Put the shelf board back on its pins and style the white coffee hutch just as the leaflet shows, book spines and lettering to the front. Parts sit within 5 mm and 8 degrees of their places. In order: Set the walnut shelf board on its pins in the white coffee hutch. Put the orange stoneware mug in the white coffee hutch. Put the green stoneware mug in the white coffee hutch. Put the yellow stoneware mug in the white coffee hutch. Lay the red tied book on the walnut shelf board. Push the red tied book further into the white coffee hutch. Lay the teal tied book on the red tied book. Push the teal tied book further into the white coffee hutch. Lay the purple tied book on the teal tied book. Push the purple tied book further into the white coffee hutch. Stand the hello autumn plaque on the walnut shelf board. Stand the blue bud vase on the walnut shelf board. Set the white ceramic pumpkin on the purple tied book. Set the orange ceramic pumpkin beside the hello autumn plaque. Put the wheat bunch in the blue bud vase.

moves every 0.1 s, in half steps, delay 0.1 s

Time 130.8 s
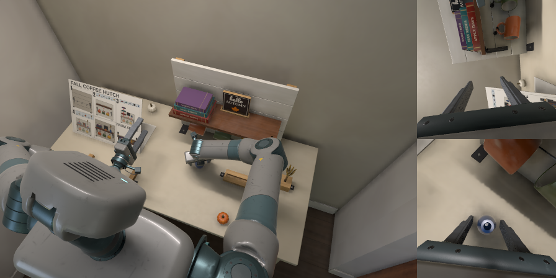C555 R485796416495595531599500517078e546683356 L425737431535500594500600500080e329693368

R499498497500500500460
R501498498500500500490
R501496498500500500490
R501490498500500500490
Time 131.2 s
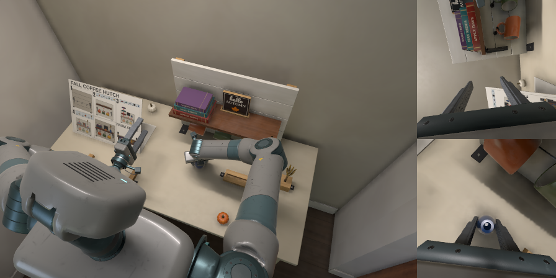C555 R485796416495595530599500516051e546683356 L425737431535500594500600500080e329693368

R501480498
R503458495e512470508
R507438490e520454509
R518416481499502502500e536440508
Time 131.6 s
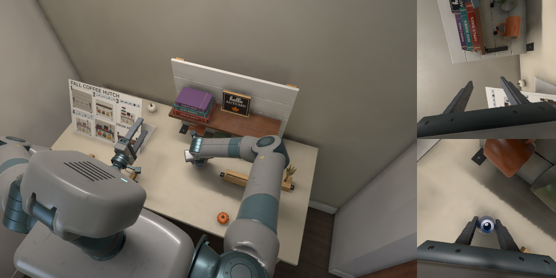C555 R485792416495595531599500516051e547681357 L425737431535500594500600500080e329693368

R528402470e553430500
R542390464497504501500e569422492
R551384458496504502500e572414487
R560380459494506501500
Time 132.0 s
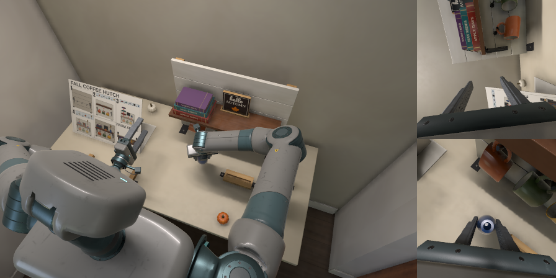C555 R491774411495595530599500514051e557668357 L425737431535499594500600500080e329693368

R565380462
R570380468496504499500
R578382476497504501500e572410460
R583386485e569408453
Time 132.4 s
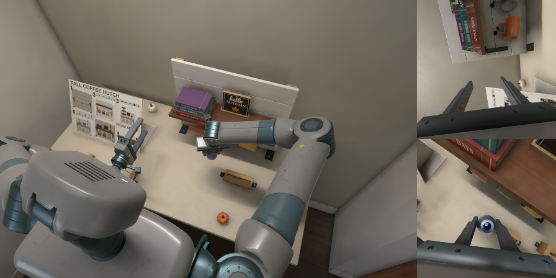C555 R502752405496596528599501511051e571652352 L425737431535499594500600501080e329693368

R588390495
R594396504
R601402516
R606414527501498498500
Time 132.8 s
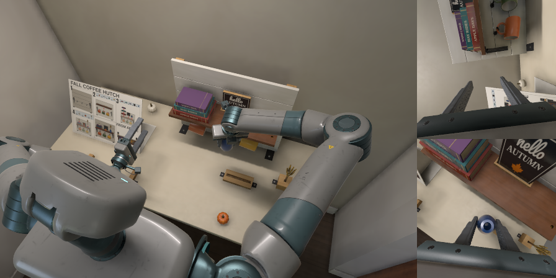C555 R519733404496596528599502510051e584636342 L425737431535499594500600500080e329692368

R610428537503496499500
R614446547504494498500e538482456
R614464557504494498500e527494468
R602490560504494498500e516512484
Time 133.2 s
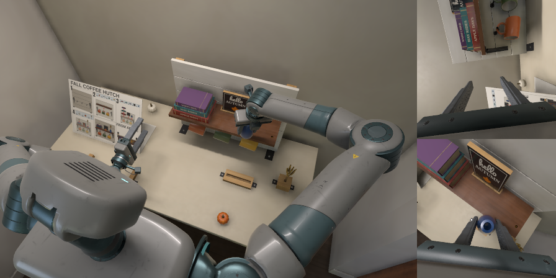C555 R539721411495596528599501513051e593629331 L425737431535499594500600500080e329692368

R586510559504496498500e506526499
R558528550e495530511
R536534539504498498500e490528515
R516530526
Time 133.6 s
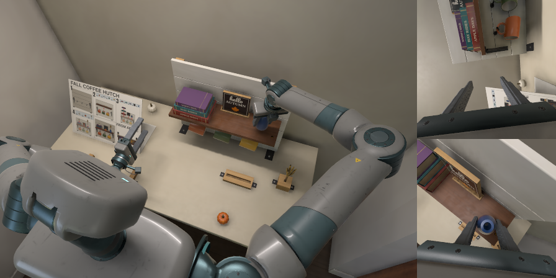C555 R554723422495595530599500516051e595632329 L425737431535500594500600500080e329692368

R508520513
R502508504
hold
hold
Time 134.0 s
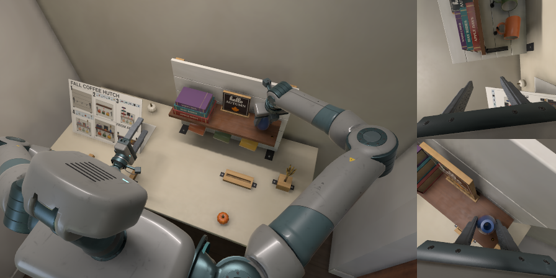C555 R555727425495595531599500516051e594635331 L425737431535500594500600500080e329693368

R499498497
hold
R499498497
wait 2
R499502497
R499508497
R499514497
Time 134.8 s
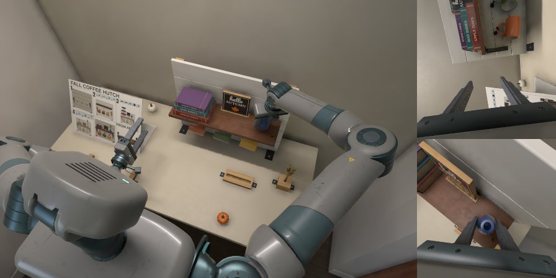C555 R555728425495595531599500516051e594636331 L425737431535500594500600500080e329693368

R499518497498500499500
R499516497
R499514497
R499508497
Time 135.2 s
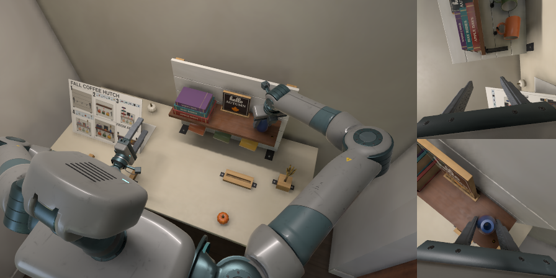C555 R555731425496595530599499517051e593638332 L425737431535500594500600500080e329693368

R499506497
hold
R502504497500500500519
hold
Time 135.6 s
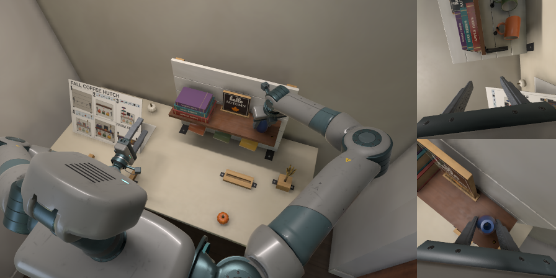C555 R555732425496595530599499516051e593639333 L425737431535499594500600500080e329693368

hold
hold
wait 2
R499498497
R499496497 L501498496
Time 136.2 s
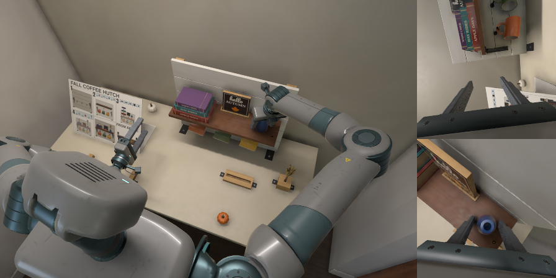C555 R555733425496595530599499516070e593639333 L425737431535499594500600500080e329693368

R501490496 L506498487
R501478491 L514498473
R503456485 L526498448
R503438478e510464485 L539496422
R502422472e513452477 L551496402
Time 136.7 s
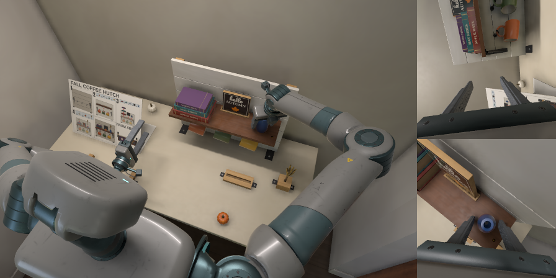C555 R555729424496595530599499516070e594637331 L427737427535500594500600500080e330695368

R502420465 L556496391
R498426450499498497500 L554500394
R491436436 L549498405e546562486
R479458418 L537498428
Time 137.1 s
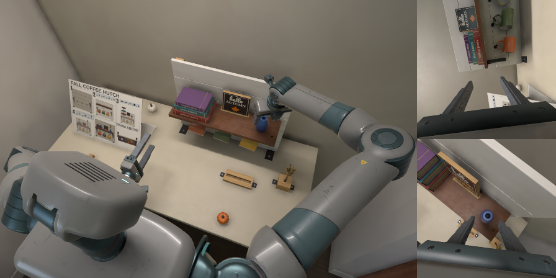C555 R555716418496595530599499517070e597628326 L436737409535500594500600500080e336706364

R472482407e524478458 L526498452
R471498419499500502500 L513498475
R477504442499502504500
R484504470
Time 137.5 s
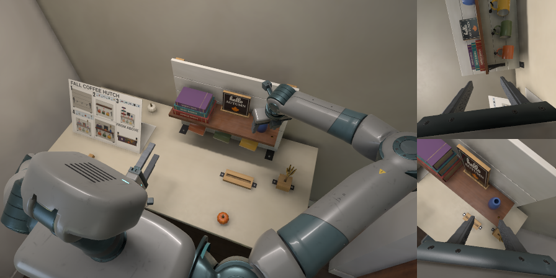C555 R551711403497595531598498517070e602623317 L441737398535500594500600500080e342713362

hold
hold
hold
hold
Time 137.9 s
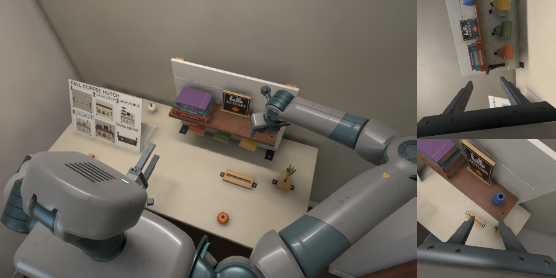C555 R549711400496595530599499516070e603624315 L442737398535500594500600500080e342713362

hold
hold
L498500499
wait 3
B501501499
B505506490
B513515474
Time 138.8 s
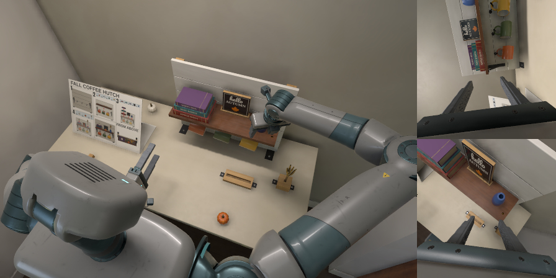C555 R549711399496595530599499516070e603624316 L441737398535499594500600500080e341713363

B522525457
B529532445
L495502507 B533535439
B533535439
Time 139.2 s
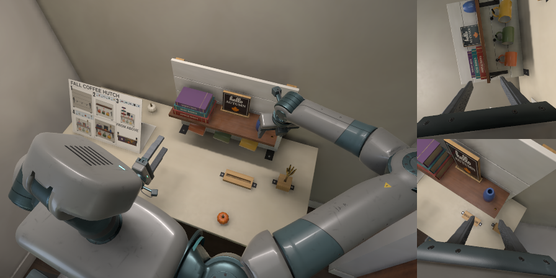C555 R558711398499595531600500504070e602624309 L452737410546499589500600501080e348713387

B529531445
B522524457
R501496488 B513514473
hold
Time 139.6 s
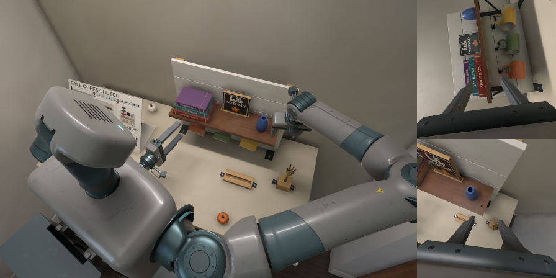C555 R571712397504595530599499488070e599624300 L467737426560500580500600500080e361713419

hold
hold
hold
hold
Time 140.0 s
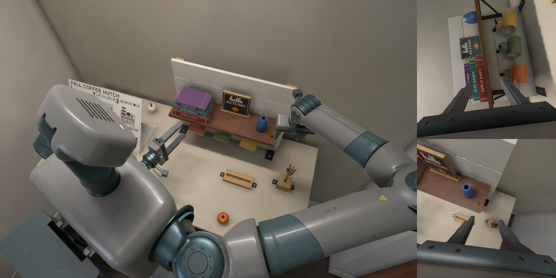C555 R572711394505595530599499486070e599623298 L469737425562499579500600501080e363713421

hold
hold
hold
hold
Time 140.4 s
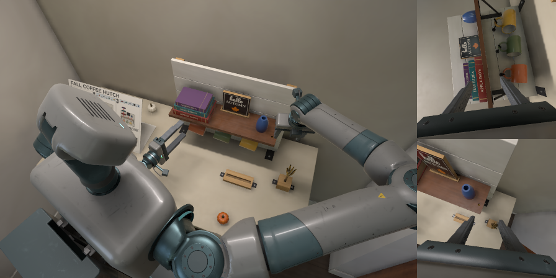C555 R572712396505595530599500486070e599624299 L469737426562500579500600500080e363713422

hold
hold
hold
L485500504498500499500
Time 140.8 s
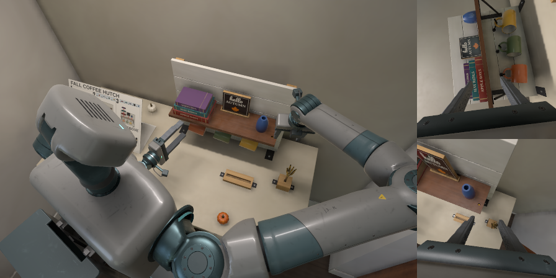C555 R572711395505595530599499486070e599624299 L469737426562500579500600500080e363713422

L469500510494498498500
L438500523487494494500
L413500537480492491500
L397500558470488487500e416414513
